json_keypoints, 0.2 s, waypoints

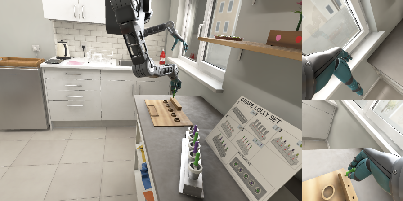R 329 195 96, 1 0 -100, 50 87 1, 6, tips 15 34 125, 24 54 126, 6 56 125, -10 40 66. L 323 499 383, 0 0 -100, -100 0 0, 96, tips 15 12 123, 21 -106 124, 4 -106 125, -13 -107 122. Base. Camera 334 -1195 553, -12 92 -37, 98 16 8
{"right": {"points": [328.8, 194.5, 215.6, 322.8, 183.4, 95.5, 336.0, 206.2, 95.7], "thumb": [14.8, 33.6, 124.8], "index": [23.9, 54.2, 126.1], "middle": [6.5, 55.7, 125.4], "ring": [-9.9, 40.2, 65.8]}, "left": {"points": [323.1, 499.0, 503.3, 265.1, 499.0, 383.3, 381.1, 498.8, 383.3], "thumb": [15.0, 12.0, 123.1], "index": [21.1, -105.7, 124.2], "middle": [4.0, -106.2, 125.3], "ring": [-12.5, -106.9, 121.5]}, "base": [0.0, 0.0, 0.000]}

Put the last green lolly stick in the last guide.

{"right": {"points": [328.8, 194.5, 216.6, 324.4, 186.1, 96.6, 334.4, 203.4, 96.6], "thumb": [15.8, 44.3, 122.1], "index": [22.4, 50.0, 124.4], "middle": [6.5, 52.3, 123.9], "ring": [-9.9, 40.2, 62.8]}, "left": {"points": [323.0, 499.0, 503.6, 265.1, 499.0, 383.6, 381.1, 498.9, 383.7]}, "base": [0.0, 0.1, 0.000]}
